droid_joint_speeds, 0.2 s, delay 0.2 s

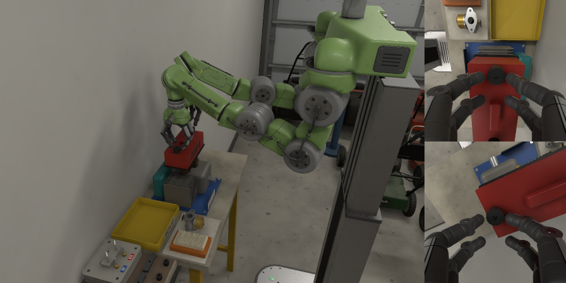R joints -14 13 75 28 111 158 58, 566 -82 1142, 0 0 -100, 40 92 0, 28, tips 18 -22 146, 18 22 147, -18 22 147, -18 -23 147. L joints -15 9 87 16 120 147 -46, 552 70 1141, 0 0 -100, 100 -2 0, 28, tips 18 22 146, 18 -22 147, -18 -22 146, -18 22 146. Torso joints 838. Base. Camera 156 1040 1771, 23 -83 -51, -96 -27 0

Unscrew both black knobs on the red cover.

[0.01, -0.24, 0.23, -0.04, 0.14, -0.15, 2.32, 0.78, 0.000, 0.000, 0.000, 0.000, 0.000, 0.000, 0.000, 0.000, 0.000, 0.000, 0.000, 0.000, 0.05, -0.23, 0.03, 0.24, -0.06, 0.09, -2.29, 0.78, 0.000, 0.000, 0.000, 0.000, 0.000, 0.000, 0.000, 0.000, 0.000, 0.000, 0.000, 0.000, 0.005, 0.000, 0.000, 0.00]
